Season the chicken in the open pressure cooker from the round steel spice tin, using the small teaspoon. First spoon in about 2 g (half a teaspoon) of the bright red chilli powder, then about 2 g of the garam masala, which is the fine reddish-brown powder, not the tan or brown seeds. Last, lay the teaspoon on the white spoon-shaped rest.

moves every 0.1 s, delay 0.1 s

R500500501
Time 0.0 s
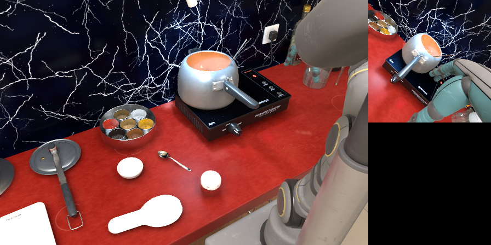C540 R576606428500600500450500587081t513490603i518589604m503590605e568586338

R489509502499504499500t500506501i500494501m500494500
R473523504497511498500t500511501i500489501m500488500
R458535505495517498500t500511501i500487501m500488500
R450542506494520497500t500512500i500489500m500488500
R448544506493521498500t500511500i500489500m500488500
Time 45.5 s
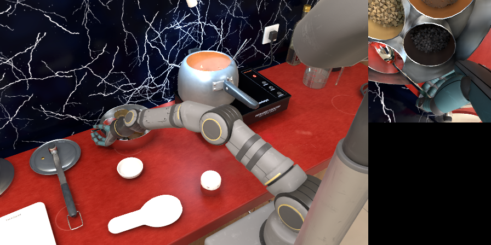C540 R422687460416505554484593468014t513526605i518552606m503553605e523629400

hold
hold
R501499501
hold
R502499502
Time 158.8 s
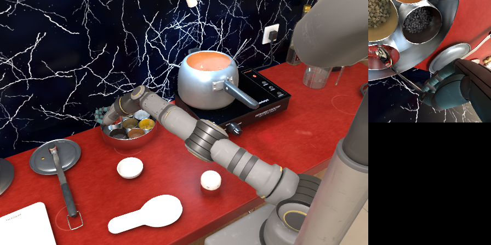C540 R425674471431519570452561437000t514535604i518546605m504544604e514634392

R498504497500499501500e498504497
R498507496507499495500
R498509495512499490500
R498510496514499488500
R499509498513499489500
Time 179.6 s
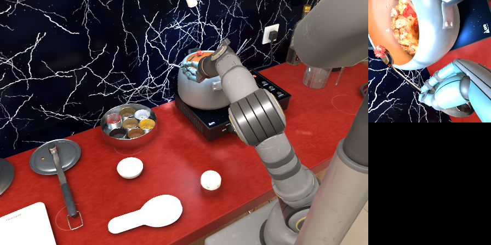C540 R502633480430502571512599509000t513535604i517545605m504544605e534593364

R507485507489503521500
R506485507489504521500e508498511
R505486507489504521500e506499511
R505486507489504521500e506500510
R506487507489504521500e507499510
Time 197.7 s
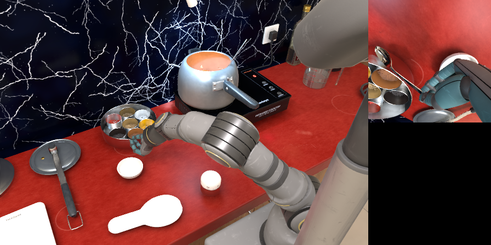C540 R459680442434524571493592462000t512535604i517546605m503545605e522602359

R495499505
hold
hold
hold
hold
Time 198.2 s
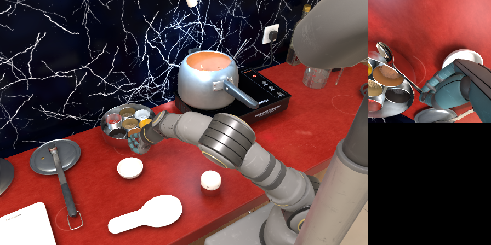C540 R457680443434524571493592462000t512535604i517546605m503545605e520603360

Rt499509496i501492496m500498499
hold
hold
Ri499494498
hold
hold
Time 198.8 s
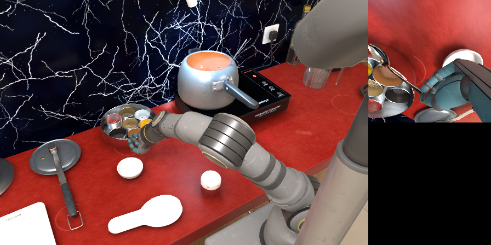C540 R457680443434524571493592462000t512535603i518545604m503545605e520603360

hold
hold
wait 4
Rt501509497i500493497m500497499
hold
hold
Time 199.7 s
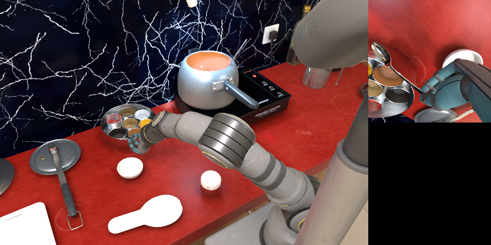C540 R457680443434524571493592462000t512535603i518545605m503545605e520603360

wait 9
Rt501510496
hold
hold
hold
hold
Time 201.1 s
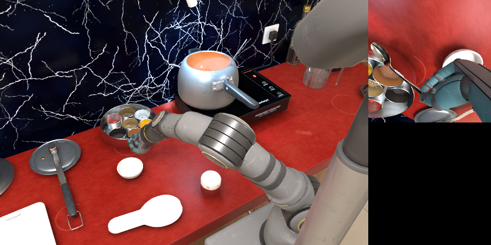C540 R457680443434524571493592462000t513535604i518545605m503545605e520603360

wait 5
R499500502
R499499502
R502497499
R506494496
R508487494501499500500t502510496m501496498e508491492
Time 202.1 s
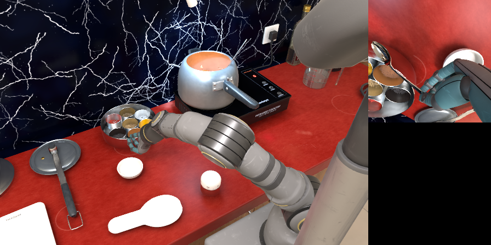C540 R457680443434524571493592463000t513535604i518545605m503545605e520604360

R506481495
R499477497502497499500
R491478499501495500500
R481484501500492502500
R473491503499490504500
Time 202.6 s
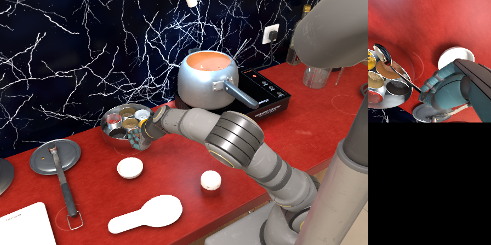C540 R457673441432523570495593464000t514535604i518545605m504545605e523600357

R468496504498489505500
R468499504498489505500
R477499502498492504500t500511496i499492497m500496498
R488500501t500510496i499493497
hold
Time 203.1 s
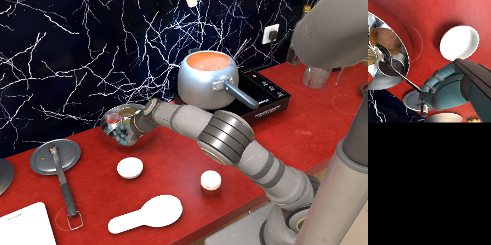C540 R445671442422520559495592461000t514535604i518546605m504544605e520604362

hold
hold
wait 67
R501499501499500500500
R502499504494500502500
R504498506487500504500
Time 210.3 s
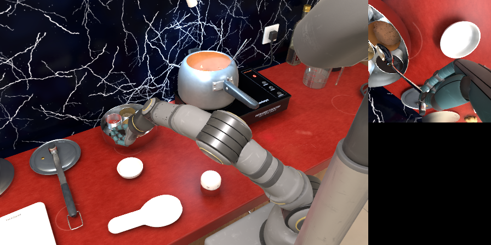C540 R444671442421520558494591460000t513535604i518546605m504544605e520605363

R506499509483499505500
R507499510481499506500
R508500511480499507500
R508501510480499508500
R507503510483499508500
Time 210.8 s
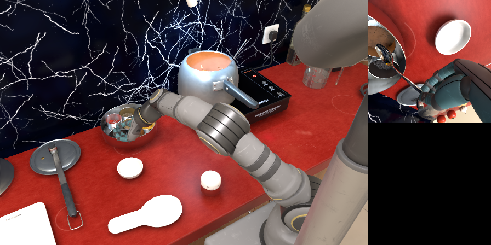C540 R446671445418527551488578439000t513535604i518546605m504544605e520606371

R506506508486500507500e499510518
R505508507488500507500
R504509505490501506500
R502509502497500501500
R500510499506499495500
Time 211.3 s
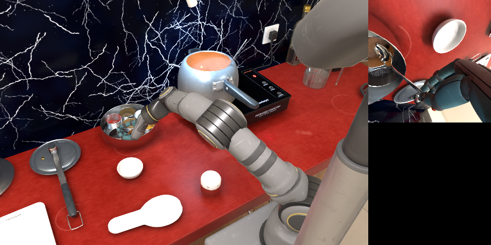C540 R448674448416528546481564426000t513535604i518545605m504544605e520610379

R498511496512498490500
R498512496514497489500
R498511497514498489500
R499510499513499490500
R500510500513500491500
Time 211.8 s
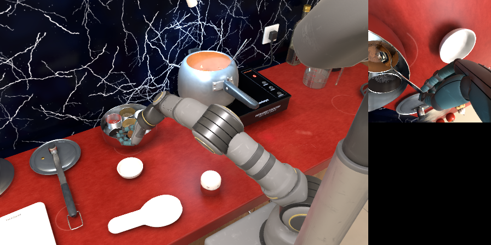C540 R447679446418532548492577436000t513535604i518545605m504544605e518610375

R501510501513500492500
R502508502513499492500
R502506502513498492500e493504486
R501504500514498490500
R498503497516499489500
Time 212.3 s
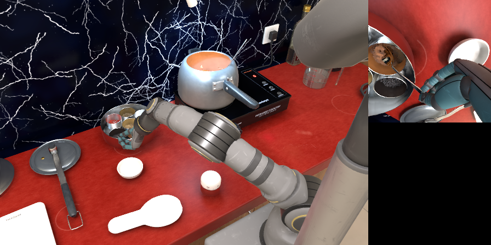C540 R448683447421532553503587452000t513535604i518546605m504544605e516611370

R497501495515500490500
R497501495514500492500
R498501496512500494500
R498502497511501494500
R498502496511501495500
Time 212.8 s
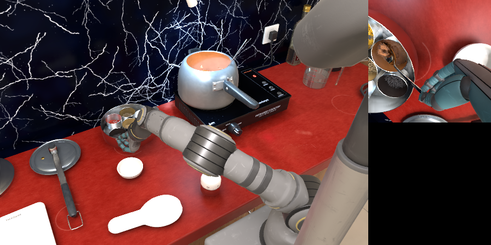C540 R446684445425530559515594470000t513535604i518546605m504544604e513613362

R498502496511501494500
R498502496512500494500
R498502497512500494500
R497500495514500494500
R496497492515501493500
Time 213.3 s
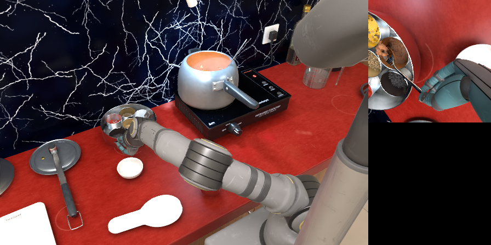C540 R445685444428527564523596485000t513535604i518546605m504544604e511616356

R494495490516501493500
R494494491516501493500
R496495494512500495500
R498496497
hold
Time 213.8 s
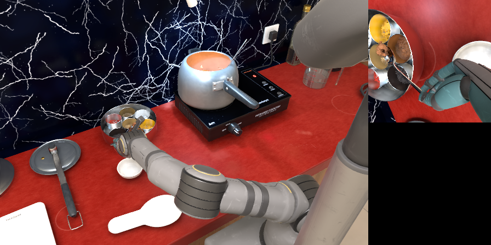C540 R443683440430520569531595504000t513535604i518546605m504544604e508623345

hold
hold
hold
hold
R500500500
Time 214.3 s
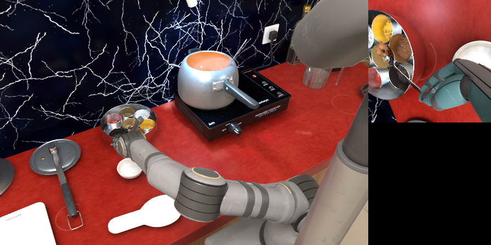C540 R443682440430519569532595506000t513535604i518546605m504544604e508624344

hold
hold
hold
R501500501
hold
hold
hold
Rt499510496i499492497m500498499
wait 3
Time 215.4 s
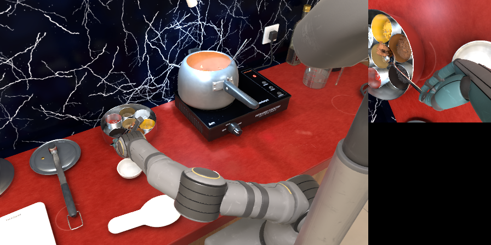C540 R443683440430519569532595506000t513535604i517546605m503544605e508624344

hold
hold
hold
hold
hold
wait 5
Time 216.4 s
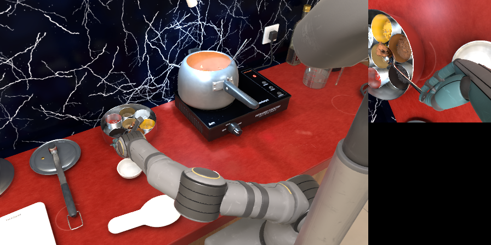C540 R443683440430519569532595506000t513535604i517546605m503544605e508624344

hold
hold
hold
hold
hold
hold
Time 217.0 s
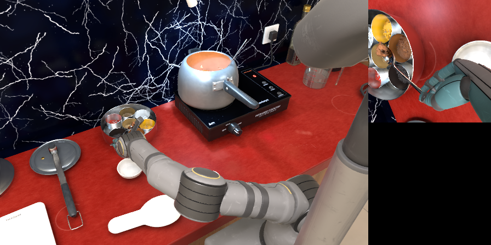C540 R443683440430519569532595506000t513535604i517546605m503544605e508624344

hold
hold
hold
hold
hold
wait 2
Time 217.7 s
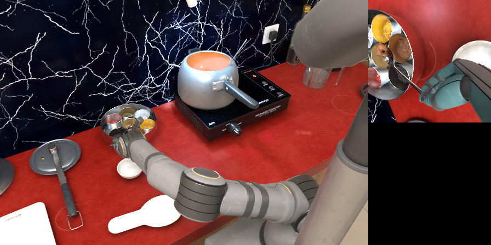C540 R443683440430519569532595506000t513535604i517546605m503544605e508624344

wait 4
R506486506502498500500
R511472511505497500500
R516461516507495500500e512475503
R518457517507495500500
R519456518507495500500
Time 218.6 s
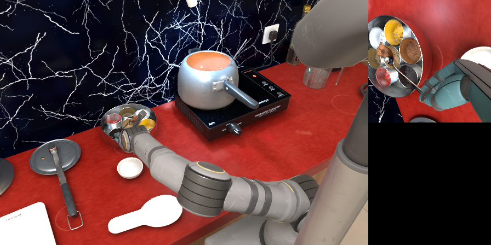C540 R446676443428517568532594510000t513535604i517546605m503544605e510619345

R520456519508495501500
R522457520507495501500
R525457522507496501500
R529459524506497500500
R534461525505499500500
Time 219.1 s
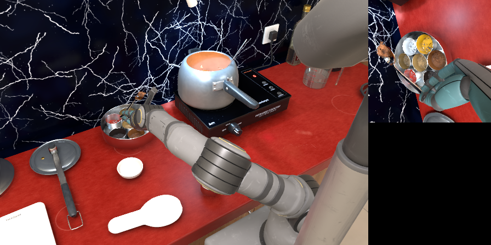C540 R454658450424509564530593522000t513535604i517546605m503544605e518606348

R538465526503501500500
R542468527
R544471528500503500500
R546474529500503500500
R546479528500504501500
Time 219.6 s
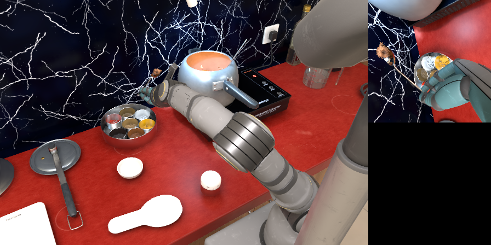C540 R469643461424507564530592526000t513535604i517546605m503544605e528597353

R545483529500504501500
R545489529499504501500e515491516
R544494529498503502500e514493518
R543497528497503504500e515493521
R541497527496503506500t500511496i500491497
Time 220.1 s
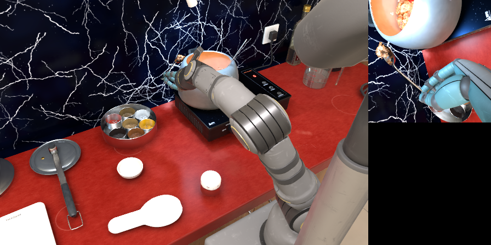C540 R487637472427506568530592524000t513535604i517546605m503544605e535592360

R534495523493503511500t500510496i500492497
R526491518491502515500
R518488513490502519500
R512485509490502520500
R509485507489503521500
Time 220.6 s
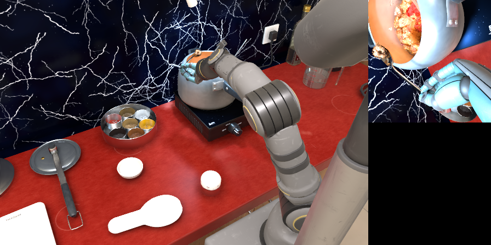C540 R501634481429502570515598513000t513535604i518546605m503544605e541590368

R506485507489503521500
R506486507489503521500
R505486507490503521500
R505486506490503521500
R505486506489504521500
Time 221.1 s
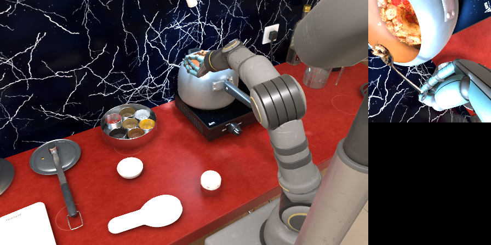C540 R504628484433492574486599498000t513535604i518545605m503544605e545589372

R506487507489504520500
R506487508489505520500
R507488509489505520500
R507489509489506520500
R508489510488506520500
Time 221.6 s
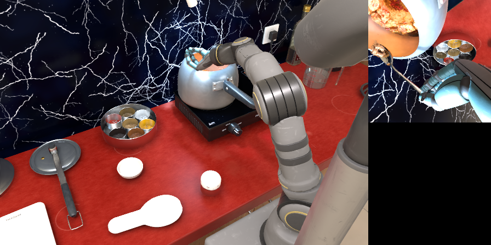C540 R506623487441485580458589486000t513535604i518545605m503544605e546590375

R508490510488506520500e498503507
R509490511488507519500e498504508
R510491511488507519500e498504507
R510492512488507518500
R511493512488508518500
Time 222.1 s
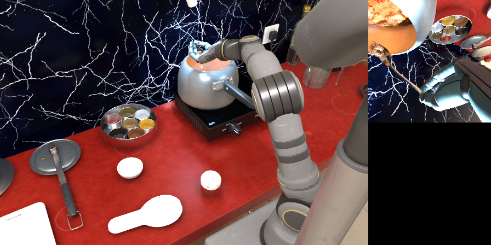C540 R510619491454485587433571477000t513535604i518545605m503545605e546591378

R511494513487508518500
R512495513487508518500
R512496514486508518500
R512497513487508517500
R509498509490506512500
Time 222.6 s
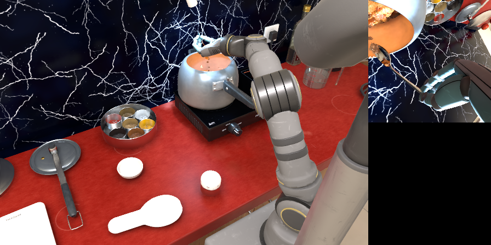C540 R515616496467491594415546475000t513535604i518545605m503545605e546592381

R505499505
R502500502498501502500
hold
hold
hold
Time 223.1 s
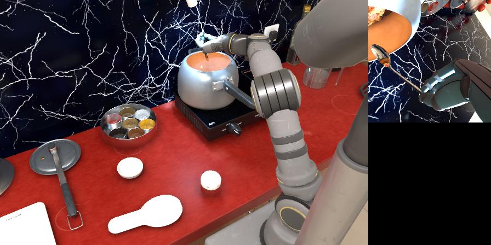C540 R517616499473496596410535476000t513535604i518545605m503545605e547593383

hold
hold
hold
hold
hold
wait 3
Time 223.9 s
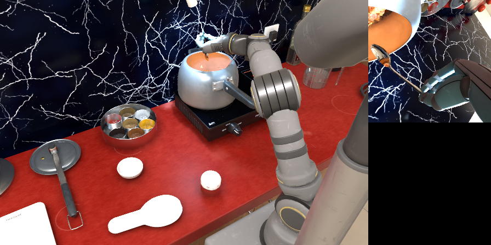C540 R517616499473496596410535476000t513535604i518545605m503545605e547593383

Rt501510496
hold
hold
hold
hold
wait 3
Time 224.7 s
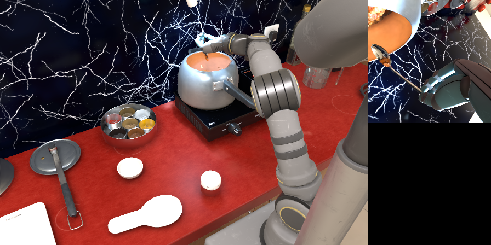C540 R517616499473496596410535476000t513535604i518545605m503545605e547593383

hold
hold
hold
hold
hold
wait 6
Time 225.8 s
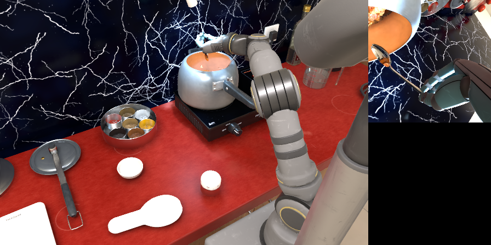C540 R517616499473496596410535476000t513535604i518545605m503545605e547593383

hold
hold
hold
hold
hold
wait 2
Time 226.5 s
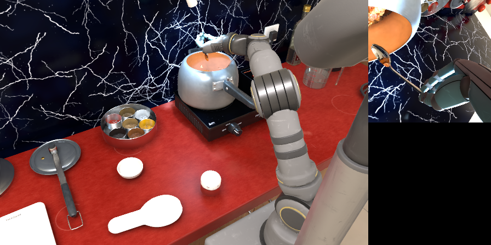C540 R517616499473496596410535476000t513535604i518545605m503545605e547593383

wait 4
R495498496504497495500
R491496491508494490500
R487496487511491486500t502510496m500496498
R486496485513490484500
R486496485513490483500
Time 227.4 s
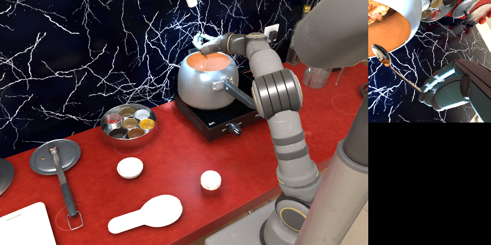C540 R514615496466491593416547473000t513535604i518545605m503545605e547592382

R487497486512490483500e498497491
R487498486512490483500e497497492
R486499486512490483500
R485500485511491482500
R483501484511491482500
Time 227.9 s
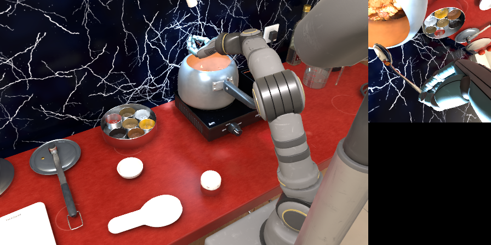C540 R507614489450486585434570473000t514535604i518545605m503544605e547591378

R479503482510491482500
R475504479510490482500
R469505476509490481500
R463506472508490481500
R457509469508490481500
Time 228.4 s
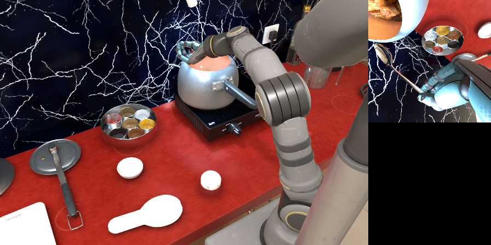C540 R497616481436490576459588477000t514535604i518545605m503544605e547589373

R453512467507490482500e492500484
R451517466505491484500e488502485
R451522467503493487500e484504486
R451527468501495490500
R452531468500496492500
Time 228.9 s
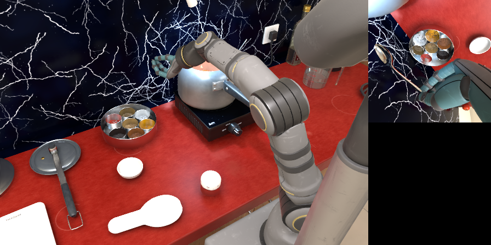C540 R477623467425500567483597481000t514535604i518545605m503544605e544589367

R452534469499496494500
R454536470498497495500
R457539472497498496500
R460542473497498496500
R466547475496499497500
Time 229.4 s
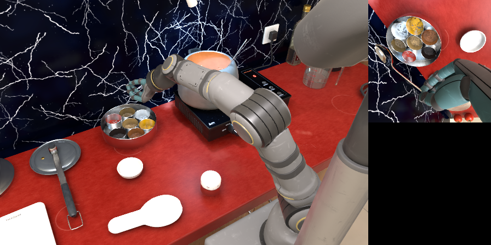C540 R458638454423508563492597478000t514535604i518545605m503544605e535592363

R472551477495500499500t500510496i499492496m501497499
R479554481495501500500e480515499
R484556483494502501500
R488558485494502501500
R490555487494502501500
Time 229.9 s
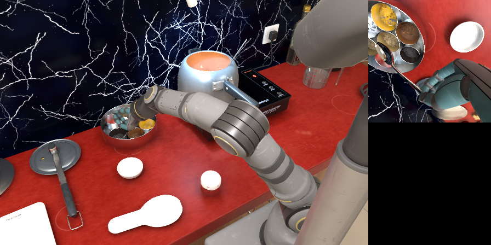C540 R447659446423513563493596472000t513535604i518545604m504544605e526598362

R494540491
hold
hold
hold
hold
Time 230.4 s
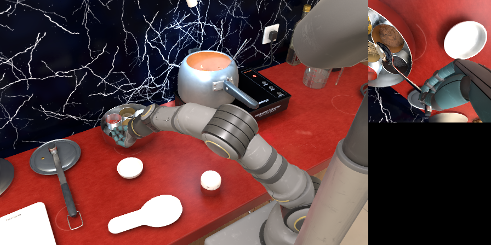C540 R445672442424515564492594468000t513535604i518545604m504544605e522602364

hold
hold
hold
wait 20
Ri499493497
hold
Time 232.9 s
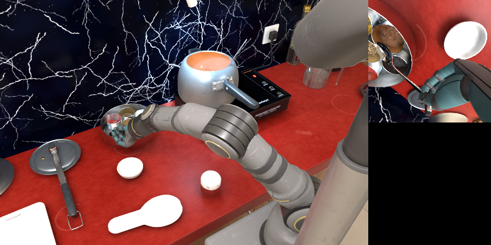C540 R445672443424515563492594468000t513535604i518545604m504544605e522602364

hold
hold
hold
hold
hold
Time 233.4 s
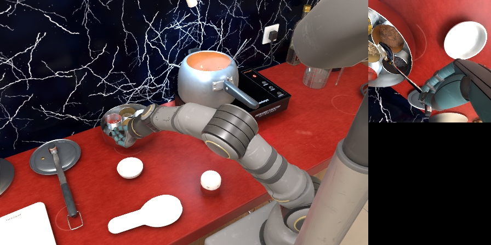C540 R445672443424515563492594468000t513535604i517546604m504544605e522602364

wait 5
R502500502494498502500
R503500504488497504500
R505500506483496505500
R505501507481495506500
R506502508481494506500
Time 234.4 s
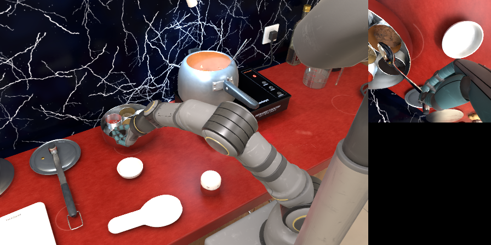C540 R445672443422519560490590458000t513535604i517546604m504544605e523602367

R506503508481494506500
R506504508484496506500
R505506507486498507500
R505507507488500507500
R504509506490500506500
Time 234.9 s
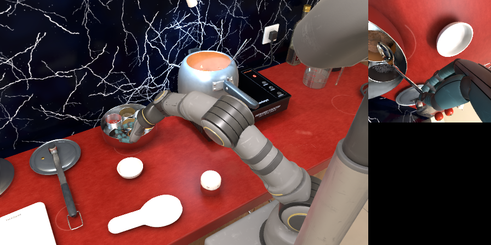C540 R447674446417525549486576437000t513535604i517546604m504544605e523606377

R503509503497499502500e495507505
R501510500504498496500t500510496i500493498m500496498
R499509498509498492500
R499509498511498490500
R499509498511499491500
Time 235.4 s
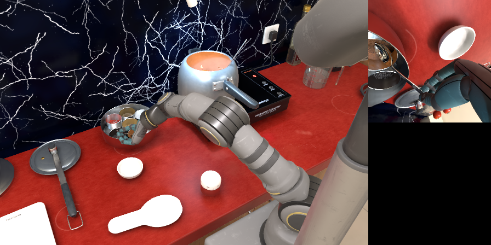C540 R448678447416526547486574434000t513535604i518545605m504544605e521608379

R500508500510499492500
R501508501509500494500
R501507502509500494500
R502506502510499494500
R502505502512498492500
